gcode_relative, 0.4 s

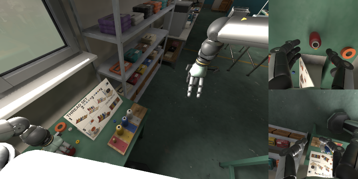R 606 -247 1222, 3 0 -100, -100 0 -3, 34, tips 0 -27 145, 23 103 129, 0 25 147, -23 102 130. L 195 475 948, -1 1 -100, 27 96 0, 75, tips 0 47 145, 23 -45 147, 0 -45 147, -23 -44 146. Base. Camera 131 14 1647, 66 11 -75, 16 -99 0

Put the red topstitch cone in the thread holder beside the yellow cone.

T1 G91 G1 X0.4 Y0.3 Z-0.2 A0.0 B0.0 C0.0 S33.8
T2 G91 G1 X-3.4 Y8.2 Z-54.9 A0.0 B0.0 C0.0 S73.8
